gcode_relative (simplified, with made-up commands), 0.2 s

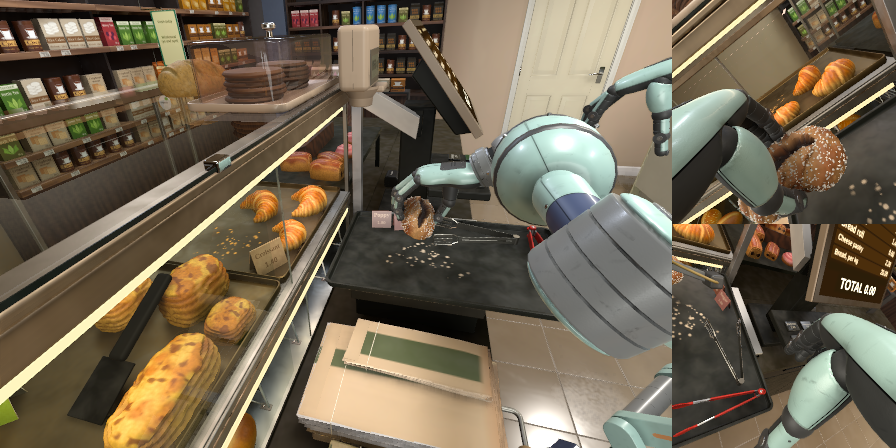R 378 67 1263, 0 0 -100, 100 0 0, 96, tips 15 -12 123, 21 106 124, 4 106 125, -13 107 122. L 541 352 1132, 25 23 -94, -69 -63 -34, 46, tips 15 -15 125, 21 -76 126, 4 -77 125, -13 -72 122. Camera 122 749 1444, 76 -41 -50, -49 -87 -4

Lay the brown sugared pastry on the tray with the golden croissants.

T2 G91 G1 X13.9 Y36.1 Z10.8 A2.5 B-3.1 C1.2 S41.9
